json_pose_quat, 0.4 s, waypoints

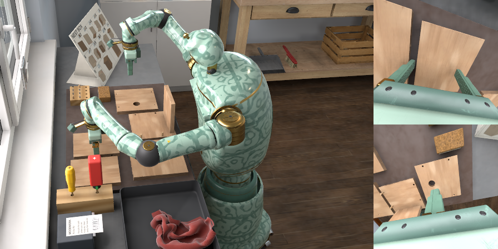R 443 -280 189, 1 2 -100, 0 -100 -2, 0. L 612 46 53, 0 -20 -98, 2 -98 20, 100. Base. Camera 585 1482 1215, -19 -78 -59, -98 19 6
{"right": {"position": [0.443, -0.280, 0.189], "rotation": [0.011, -1.000, -0.002, -0.004], "gripper": 0.000}, "left": {"position": [0.612, 0.046, 0.053], "rotation": [0.100, 0.995, 0.011, -0.002], "gripper": 0.100}, "base": [0.000, 0.000, 0.000]}

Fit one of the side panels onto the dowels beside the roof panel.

{"left": {"position": [0.611, 0.044, 0.049], "rotation": [0.099, 0.995, 0.010, -0.002]}}
